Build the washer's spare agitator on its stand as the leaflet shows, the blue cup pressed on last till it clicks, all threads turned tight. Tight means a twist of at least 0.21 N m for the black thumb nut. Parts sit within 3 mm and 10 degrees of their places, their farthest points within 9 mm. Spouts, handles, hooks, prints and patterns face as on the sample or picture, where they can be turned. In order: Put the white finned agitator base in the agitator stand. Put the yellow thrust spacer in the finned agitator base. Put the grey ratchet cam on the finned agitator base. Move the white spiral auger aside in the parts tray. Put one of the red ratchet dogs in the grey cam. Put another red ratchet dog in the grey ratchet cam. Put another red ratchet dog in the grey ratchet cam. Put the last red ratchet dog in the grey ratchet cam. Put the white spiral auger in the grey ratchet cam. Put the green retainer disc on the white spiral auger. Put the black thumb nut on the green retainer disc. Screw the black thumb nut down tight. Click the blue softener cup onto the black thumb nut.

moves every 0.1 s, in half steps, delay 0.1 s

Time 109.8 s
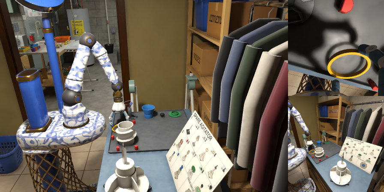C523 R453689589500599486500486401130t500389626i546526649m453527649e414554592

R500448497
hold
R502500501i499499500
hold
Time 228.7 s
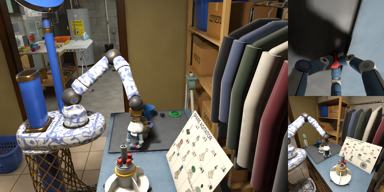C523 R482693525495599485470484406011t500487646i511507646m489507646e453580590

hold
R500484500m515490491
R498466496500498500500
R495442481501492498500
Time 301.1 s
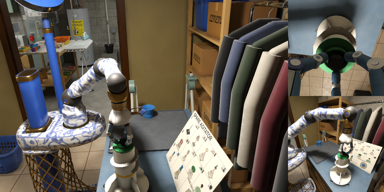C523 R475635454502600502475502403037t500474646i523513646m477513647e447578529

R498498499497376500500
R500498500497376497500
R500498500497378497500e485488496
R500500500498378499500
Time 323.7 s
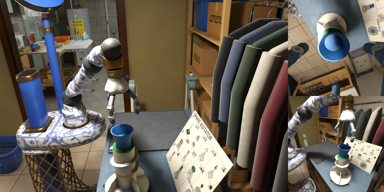C523 R475604454506600494563492423112t500436647i555532647m445532647e437571525

hold
hold
hold
hold
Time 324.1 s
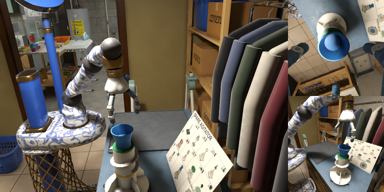C523 R475604454506600494563492423112t500436647i555532647m445532647e437571525

hold
hold
hold
hold
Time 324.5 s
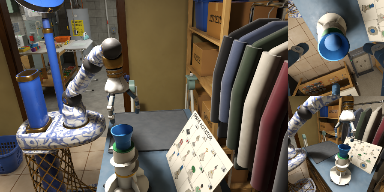C523 R475604454506600494563492423112t500436647i555532647m445532647e437571525

done
